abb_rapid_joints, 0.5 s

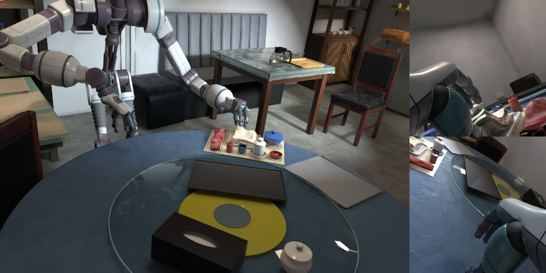R joints 85 58 -82 115 46 -48 40, 672 -162 110, 4 3 -100, 87 49 5, 58, tips 21 19 154, 30 97 155, 5 97 155. L joints 19 32 11 85 132 -38 -92, 709 449 60, 73 -43 -53, -53 14 -84, 46, tips 21 -25 153, 30 -91 154, 6 -91 154. Torso joints 483. Base. Camera 2048 -608 794, -76 48 -43, 49 86 9
T_ROB_R: MoveAbsJ [84.8,57.6,-82.4,115.5,45.5,-48.4,39.5], vmax, fine, tool0;
T_ROB_R: g_MoveTo 58.1;
T_ROB_R: Set_thumb [21.1,18.7,153.6];
T_ROB_R: Set_index [29.9,97.2,154.5];
T_ROB_R: Set_middle [5.5,97.3,154.5];
T_ROB_L: MoveAbsJ [19.0,31.6,11.1,85.0,132.0,-37.8,-92.1], vmax, fine, tool0;
T_ROB_L: g_MoveTo 45.5;
T_ROB_L: Set_thumb [20.8,-25.0,153.2];
T_ROB_L: Set_index [30.2,-90.8,154.5];
T_ROB_L: Set_middle [5.8,-90.9,154.1];
Set_torso [483.3];
Set_base [0.0,0.0,0.0];

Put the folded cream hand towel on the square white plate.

T_ROB_R: g_MoveTo 58.6;
T_ROB_R: Set_thumb [21.2,19.0,153.6];
T_ROB_R: Set_index [29.9,97.4,154.5];
T_ROB_L: MoveAbsJ [17.1,31.6,12.4,86.5,132.1,-38.2,-91.9], vmax, fine, tool0;
T_ROB_L: g_MoveTo 45.4;
T_ROB_L: Set_thumb [20.9,-24.7,153.2];
T_ROB_L: Set_index [30.2,-90.9,154.5];
T_ROB_L: Set_middle [5.8,-91.0,154.1];
Set_base [0.1,0.2,0.0];
